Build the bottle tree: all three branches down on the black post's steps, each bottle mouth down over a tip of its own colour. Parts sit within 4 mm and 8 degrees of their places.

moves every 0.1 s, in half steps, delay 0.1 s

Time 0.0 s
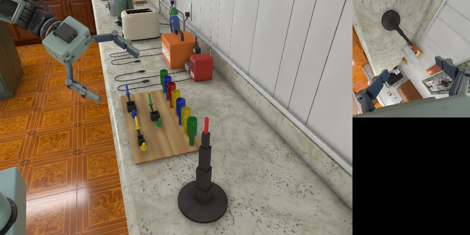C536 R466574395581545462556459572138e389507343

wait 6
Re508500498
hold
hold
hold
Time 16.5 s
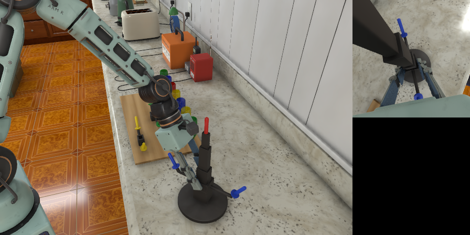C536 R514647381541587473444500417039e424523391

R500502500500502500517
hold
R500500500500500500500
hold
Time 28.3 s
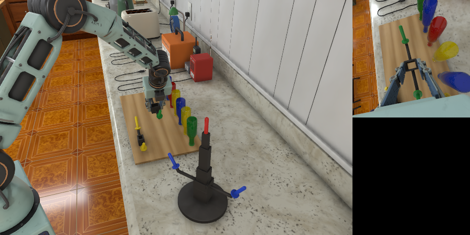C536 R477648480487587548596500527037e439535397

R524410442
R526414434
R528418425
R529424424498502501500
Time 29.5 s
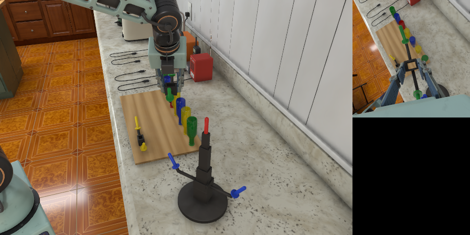C536 R496600431503588547600500494037e419511363

R536446409500536500500
R536448409500534500500
R540452407502534499500
R539454405502534499500
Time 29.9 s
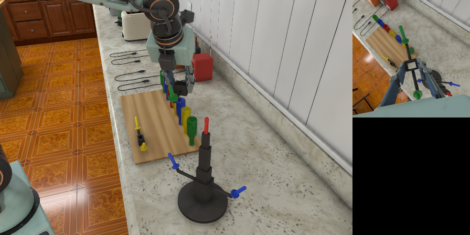C536 R503588411515588545595500468037e412509354

R538458403503532498500
R538464403503526498500
R537476406502520499500
R533492418500512500500
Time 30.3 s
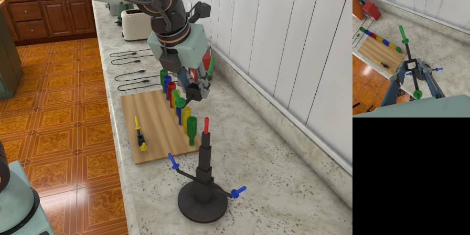C536 R512580388526587542585500447037e407508348

R526508438500508500500
R516520465
R507520484
R501510495499500498500
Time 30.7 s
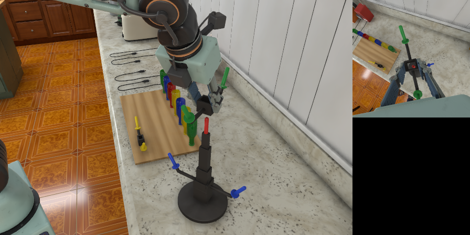C536 R516582378527587542583501444037e410508349

R499502498
hold
hold
R500516500
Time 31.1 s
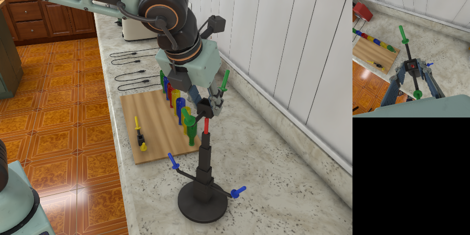C536 R516583378528587541583500444037e410508349

R500534500
R501556502
R500568500
R500574500
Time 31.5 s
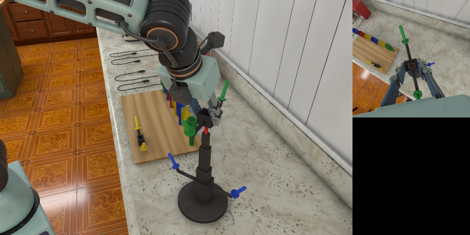C536 R516592378528587541583500444037e411508350

R500570500
R498558501
R497542499500502500500
R499520498
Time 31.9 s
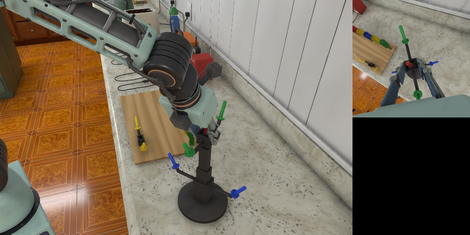C536 R516607378528587541583500444037e417509352

hold
hold
R500498500
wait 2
R500504500
R500510500502498499500
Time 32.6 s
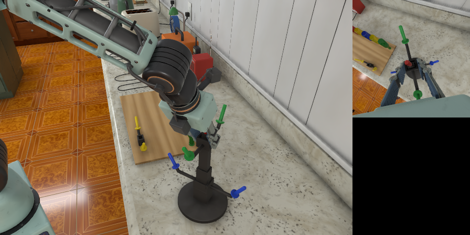C536 R516608378528587541582500443037e417510352

R500516500
R500522500
R500536500
R500550500e527508519
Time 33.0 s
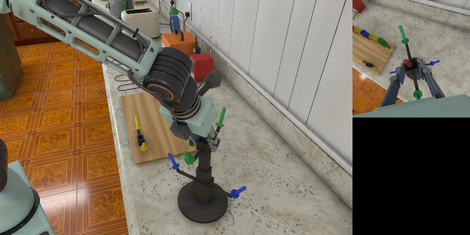C536 R516613378528586542583500444037e420510353

R500558500
R498558501
R500548500
R500534500
